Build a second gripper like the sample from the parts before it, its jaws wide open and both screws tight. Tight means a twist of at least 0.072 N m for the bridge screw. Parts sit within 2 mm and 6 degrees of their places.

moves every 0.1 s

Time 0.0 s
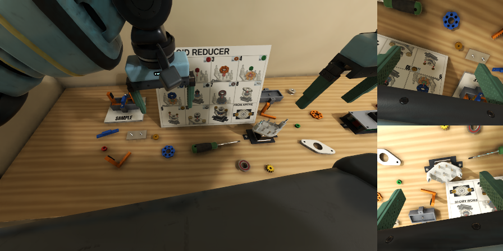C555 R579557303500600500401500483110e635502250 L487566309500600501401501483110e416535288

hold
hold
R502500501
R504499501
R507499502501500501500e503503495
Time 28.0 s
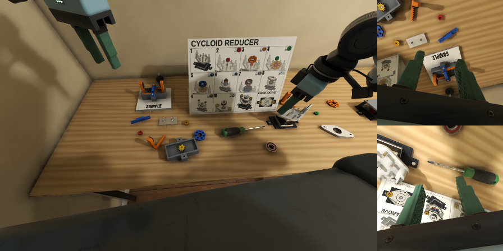C555 R584584324490599503428495431046e640545267 L451546327500600500411500545046e399513274

R549500517502488500500
R544500523502488501500
R538500531502488501500
R532500539502488500500e492500517
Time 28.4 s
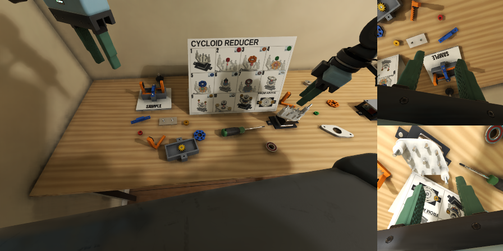C555 R603585336488599503441496419046e642545264 L451546327500600500411500545046e399513274

R528500544503488500500e487500526
R526502546503488500500e484500529
R524507544503488500500e481502532
R522516541503489500500
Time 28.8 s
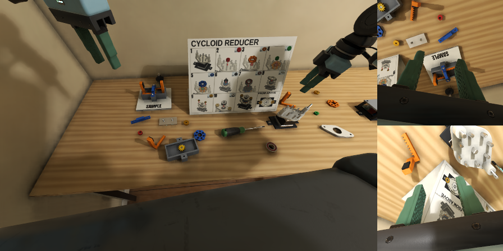C555 R614586355486599504457498410046e635545276 L451546327500600500411500545046e399513274

R520525537502491500500
R515530530502492500500
R510529523502494500500
R505522514502497499500
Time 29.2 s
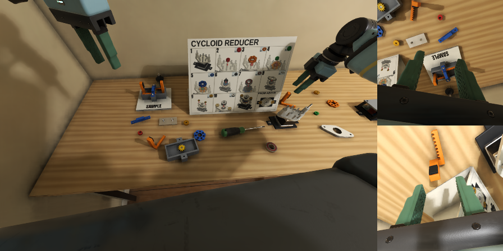C555 R620597366484599504466499406046e626549286 L451546327500600500411500545046e399513274

R500514507
R499507503
R499502501500499500500
hold
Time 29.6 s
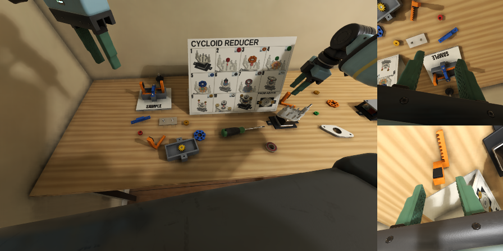C555 R621601368485599505468500405046e625550288 L451546327500600500411500545046e399513274

hold
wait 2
R499504501
R498509502500501500500
R498514502
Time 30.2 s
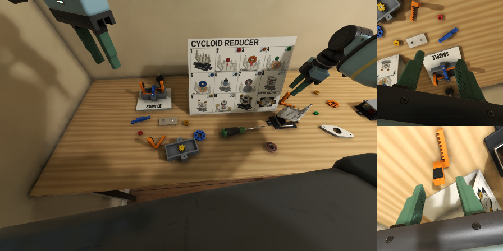C555 R620603368485599505467500406046e624551288 L451546327500600500411500545046e399513274

R499516502
R499517500
R500517500
R500514500
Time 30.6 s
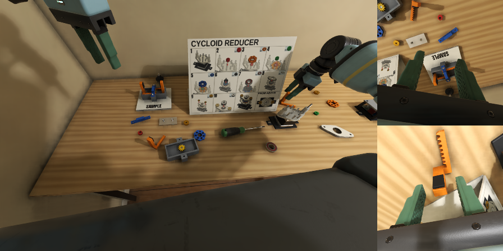C555 R620610368485599505467500406046e624554288 L451546327500600500411500545046e399513274

R500510500
hold
R500501500
R500500500500500500460
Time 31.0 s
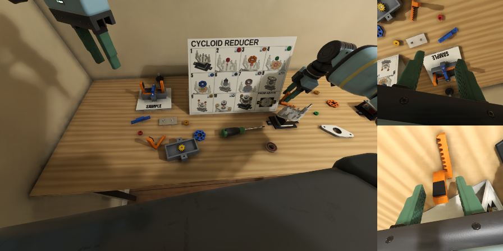C555 R620613368485599505467500406046e623555288 L451546327500600500411500545046e399513274

R500500500500500500460
R500500500500500500460
R500500500500500500469
hold
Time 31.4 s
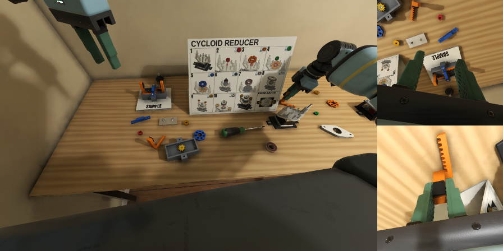C555 R620613368485599505467500406017e623555288 L451546327500600500411500545046e399513274

hold
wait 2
R500494500
R501486499
R500474497500499500500
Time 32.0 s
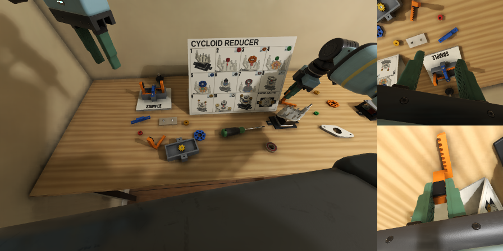C555 R620610368485599505467500406017e624554288 L451546327500600500411500545046e399513274

R497462495e507484495
R493452492500498500500e508480495
R491447491500497500500e506480495
R490446491500496500500
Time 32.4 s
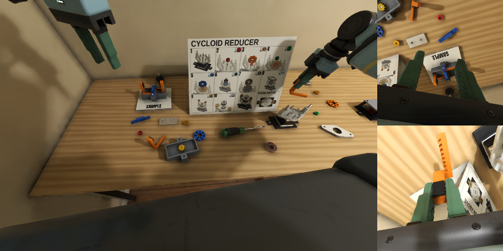C555 R617591365485599505470501405017e627547286 L451546327500600500411500545046e399513274

R489447490499496500500
R487452487499496500500
R482459484500496500500
R474474477500496500500
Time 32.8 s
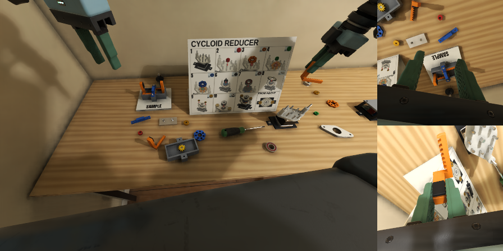C555 R611570360485599504475501403017e628540285 L451546327500600500411500545046e399513274

R467487471499495500500
R461496468499494500500e511499487
R456500468499494500500
R452501470499494501500
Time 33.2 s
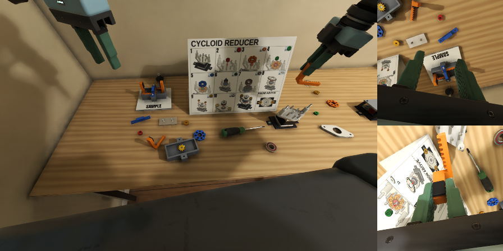C555 R595566347486599503483501401017e632540279 L451546327500600500411500545046e399513274

R449501474499494501500
R447501477499494501500
R446501478499494500500
R447500478500494500500e487499516
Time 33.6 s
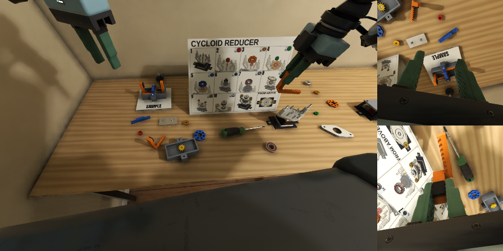C555 R576566337485599502491500400017e630541283 L451546327500600500411500545046e399513274

R449500479500494501500e486497516
R448500478499494501500e482498519
R447500478499494500500e476497523
R447501478499494500500e473498524
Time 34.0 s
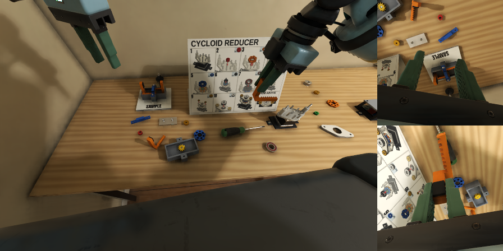C555 R553566327485599500500500400017e621540291 L451545327500600500411500545046e399513274

R448500478500493501500e469496524
R448500478500493501500
R448501478500494500500
R450505479500495500500
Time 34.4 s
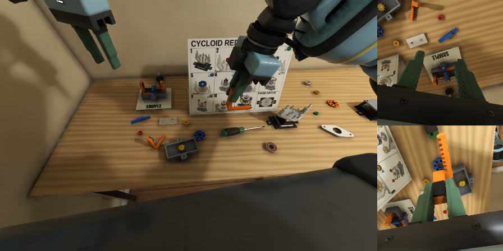C555 R527566316485599498511500401017e606538302 L451546327500600500411500545046e399513274

R453510480500495501500
R456520481500495501500e464505515
R459528482500495500500e465510513
R460534483500495500500e466514511
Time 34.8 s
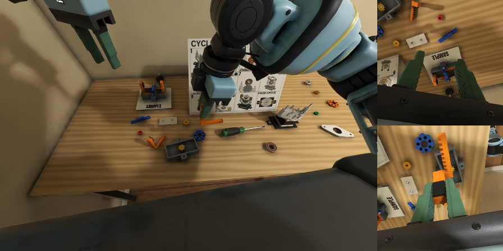C555 R508574307486599497518500402017e590541309 L451546327500600500411500545046e399513274

R460536484500495501500e466516509
R460536484500495501500
R461536484500495501500
R466533486500496500500
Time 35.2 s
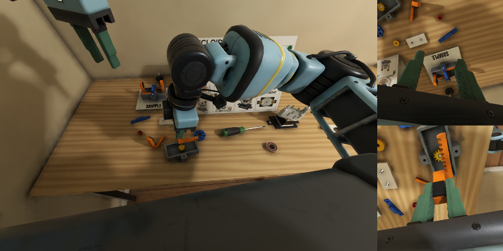C555 R492588300485599496525500403017e574548312 L451545327500600500411500545046e400513274

R473530489500497500500
R483523493
R492515497500499501500
R498506499
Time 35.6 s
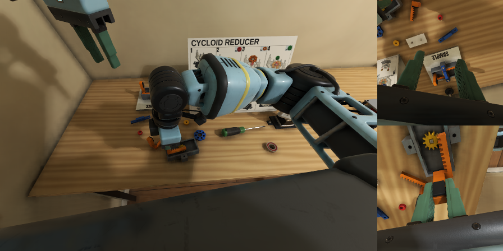C555 R482600296485599495529500404017e566554312 L451545327500600500411500545046e400513274

hold
hold
R500500500
hold
R500504500
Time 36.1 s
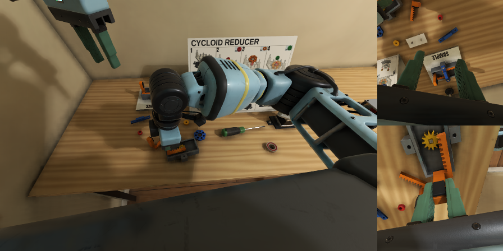C555 R482600296485599495529500404017e566554312 L451545327500600500411500545046e400513274

R501507500500499500500
R501507501
R500506501
R500506500
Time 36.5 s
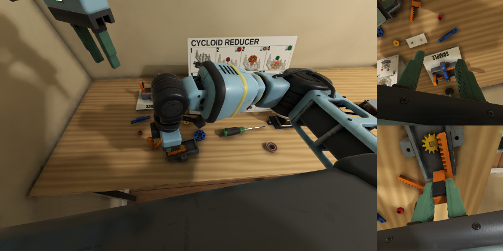C555 R482603296485599495530500405017e567556312 L451545327500600500411500545046e400513274

R500506500
R500507500
R500507500
R500505500
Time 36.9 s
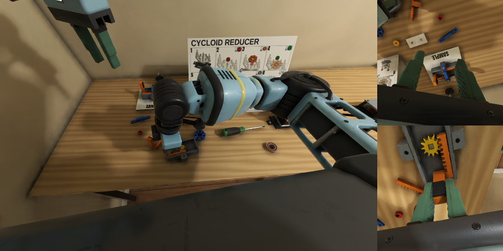C555 R482606296485599495530500405017e567558311 L451545327500600500411500545046e400513274

hold
hold
R500500500500500500515
hold
hold
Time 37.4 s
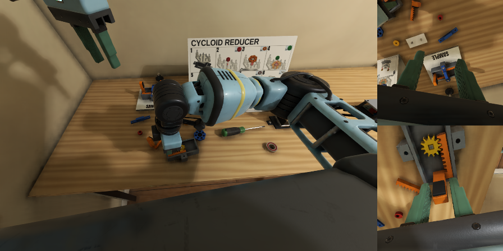C555 R482606296485599495530500405032e567558311 L451545327500600500411500545046e400513274

hold
hold
hold
R501495500 L502507497500506500500
R502489501 L504516493500514500500
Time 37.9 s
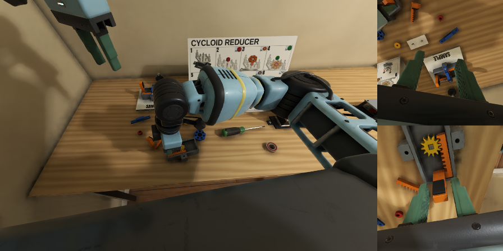C555 R482606296485599495530500405032e567557311 L451546327500600500412500548046e399513274

R506482502500502500500 L506528489500525500500
R511478504500506499524e510485501 L509538485500534499500e489519500
R522483508498515498500e520487500 L511544482500539499500e489521500
R534490513497524497500 L511545481500541500500
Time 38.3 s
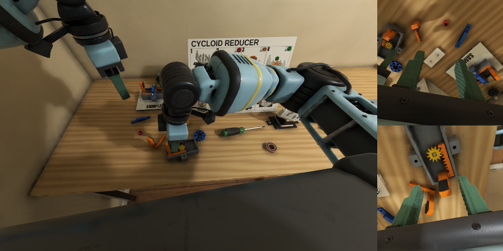C555 R490598299486599496514498401056e572553312 L456565320500600500450500587046e395522275

R543497516496531496500 L511546481500541500500
R547500518496535496500 L512545481500542499500
R550503519496537496500 L512546480499542499500e497523502
R551503519497538496500 L511545481500540500500
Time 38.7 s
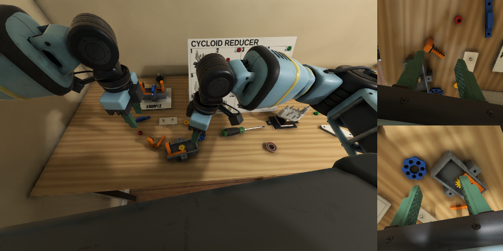C555 R511598307490599497461493408056e591553308 L461585312500600500511500599046e392534276

R551503520498538496500 L510542484500535500500
R551504520498538496500 L508539487500528500500
R550503519498538496500 L504528492500518500500
R549503518498537496500e536495479 L502516496500508499500
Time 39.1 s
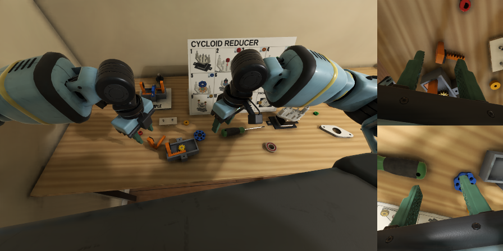C555 R533600316494600499417494445056e609553300 L463600307500600500546500589046e392542276

R549502519499537497500e533494478
R550502520499538497500e530496477 L500502500
R548502518499536497500e526497478
R543503516500532497500e520498481 L500500500
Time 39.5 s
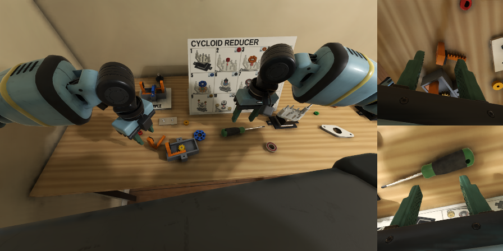C555 R554600324498600500400498497056e622550290 L463600307500600500546500589046e392543276

R532502512500524497500e513498487
R521501508500516498500
R510501504500508499500
hold
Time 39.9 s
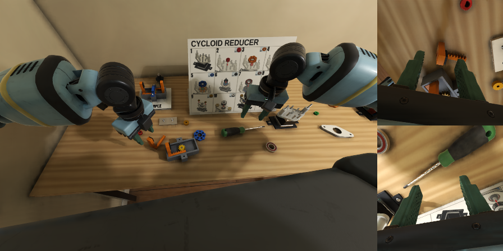C555 R562601327500600500402500518056e627550286 L463600307500600500546500589046e392543276

hold
L502503500500500501500
L504507501
L505512501499499500500
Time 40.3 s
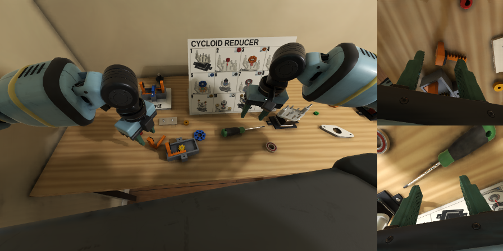C555 R561601327500600500402500518056e627550286 L464603307500600500546500589046e393544277

L504515500
L502517500e503504502
L500517500e502505501
L500513500
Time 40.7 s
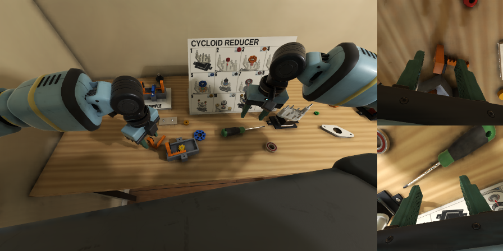C555 R561601327500600500402500518056e627550286 L465610307500600499545501589046e394547278

L500510500
hold
hold
L500500500500500500460
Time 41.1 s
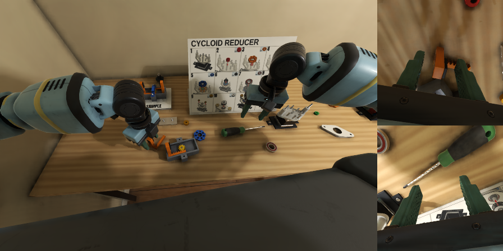C555 R561601327500600500402500518056e627550286 L465611307500600499545501589046e395548278

L500500500500500500460
L500500500500500500460
L500500500500500500471
hold
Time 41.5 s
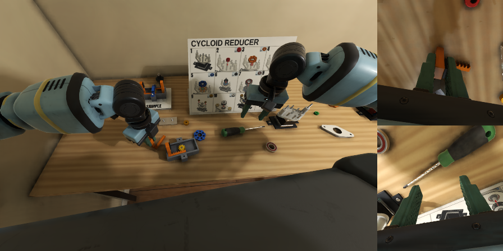C555 R561601327500600500402500518056e627550286 L465611307500600499545501589015e395548278

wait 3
L500495500500499500500
L502489499500497501500
L506482499500489501500
L511478499500480500500
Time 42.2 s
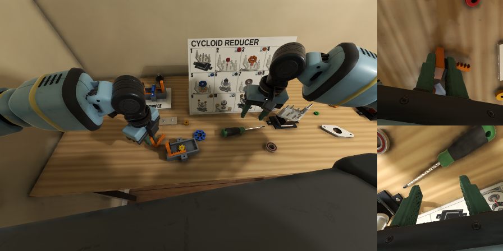C555 R561601327500600500402500518056e627550286 L466608307499600500542501591015e395546278

L517482499500470500500
L522488498500463501500e516493510
L525492498501459501500e519494511
L525495498501458500500e519496510
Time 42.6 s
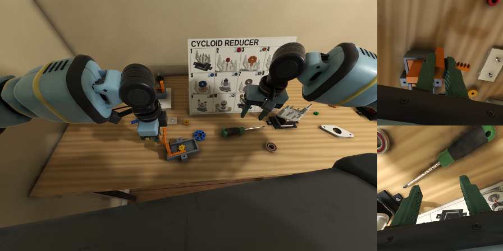C555 R561601327500600500402500518056e627550286 L475601306499600500487500599015e402543283

R500500500 L525496498500458500500
L525495498500458500500
L525496497500458500500
L525496497501458500500
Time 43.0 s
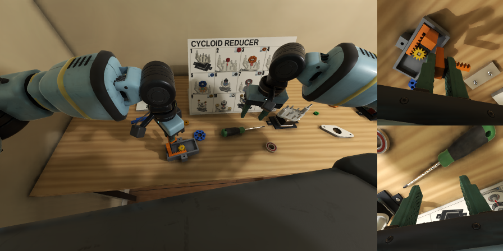C555 R561601327500600500402500518056e627550286 L486599305500600500430500572015e412543287

L525496497501458500500e521495507
L525495498500458500500e523494507
L524495498500458500500e522496506
L524496498500459500500e521496505
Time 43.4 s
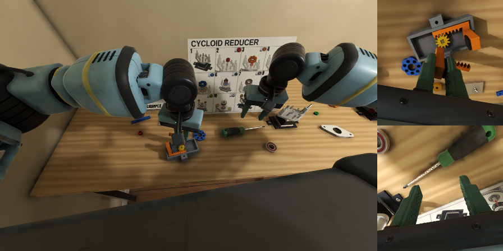C555 R561601327500600500402500518056e627550286 L497597304500600500401500517015e422541290

L521498498501464500500e519498504
L517503498500471500500e516502503
L511506499500482500500
L505507499500491500500
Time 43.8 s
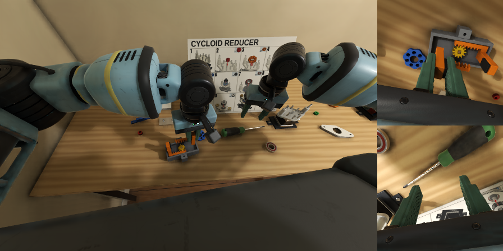C555 R561601327500600500402500518056e627550286 L504598303500600500403500476015e429541291

hold
hold
hold
L501502502
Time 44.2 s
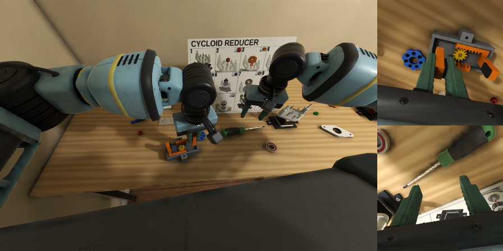C555 R561601327500600500402500518056e627550286 L505599303500600500404500471015e429542291

L502505505
L502507505500501500500
L501507503
L501506501
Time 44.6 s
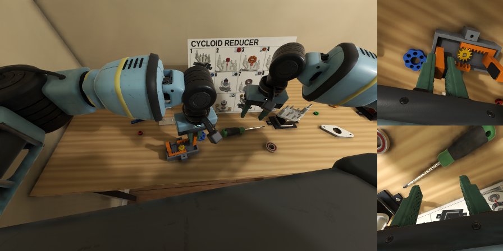C555 R561601327500600500402500518056e627550286 L506602305500600500404500472015e430543291

L500506500
L500506500
L500506500
L500507500
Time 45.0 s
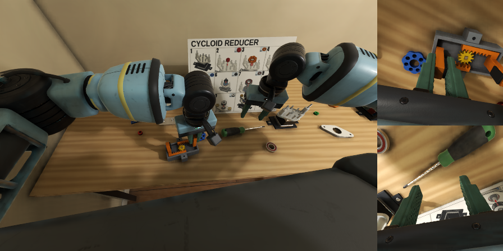C555 R561601327500600500402500518056e627550286 L506605305500600500404500472015e430545291

L500507500
L500505500
hold
hold
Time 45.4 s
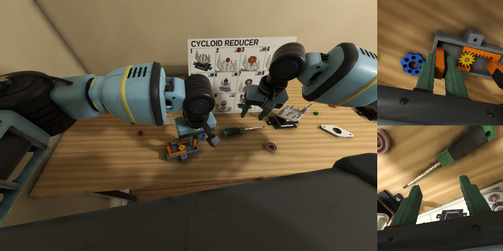C555 R561601327500600500402500518056e627550286 L506606305500600500404500472015e430546292

L500501500500500499517
hold
L500500500500500500500
hold
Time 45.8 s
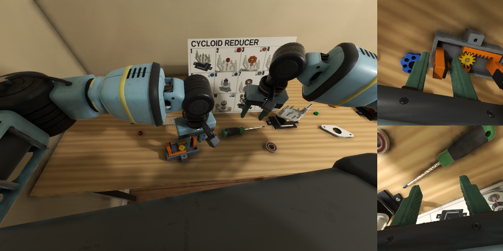C555 R561601327500600500402500518056e627550286 L506606305500600500404500472032e430546291

hold
hold
L500495500
L500489500
L497481501500502500500
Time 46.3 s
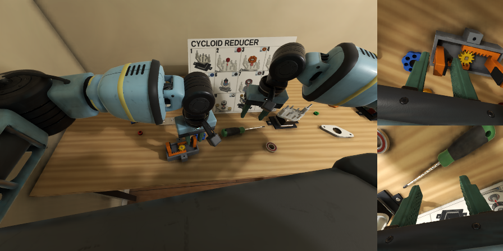C555 R561601327500600500402500518056e627550286 L506605305500600500404500472032e430545291

L493476504500505500500
L482478511500512500500
L470483517500520500500
L462488522500525500500e470492493
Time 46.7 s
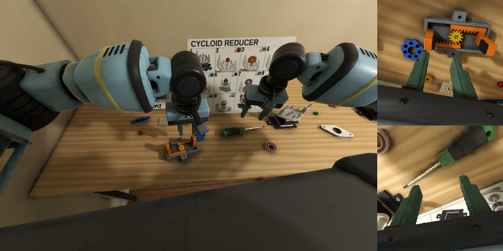C555 R561601327500600500402500518056e627550286 L500596308500600500401500485032e423541290

L458492524500528500504e468494491
L455496526500530500500e469498490
L454498526500532500500
L454500526500532500500
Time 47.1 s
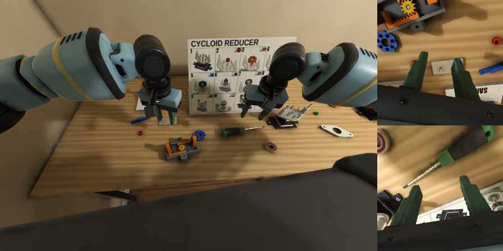C555 R561601327500600500402500518056e627550286 L479593320501600500406501533036e409540286

L455502526500531500500
L457509525500530500500
L460516523500528500500
L462524522500527501500e486509492
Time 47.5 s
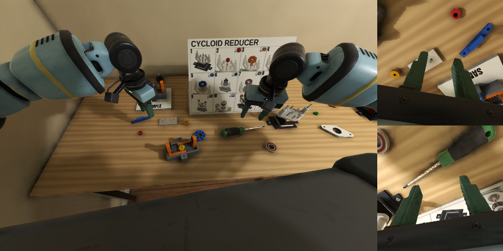C555 R561601327500600500402500518056e627550286 L460596331501600500430501571036e400543281

L464529521500526501500e490510494
L470529517500522500500
L478526513501517500500
L487520507501510500500
